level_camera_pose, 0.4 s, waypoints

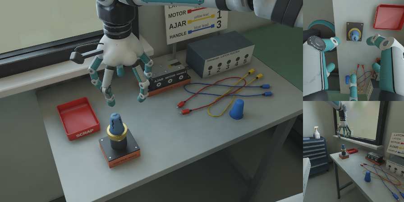R -71 446 529, 1 100 0, 41 0 91, 103, tips 0 -60 146, 57 -18 147, 35 48 147, -35 48 147, -57 -18 147. Base. Camera 702, 0 69 73, 100 0 0
R482612382501600500541500591103t500500500i500500500m500500500r500500500l500500500 B500500500

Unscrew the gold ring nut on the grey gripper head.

R476621380500600500584500555104m500501500r500501500
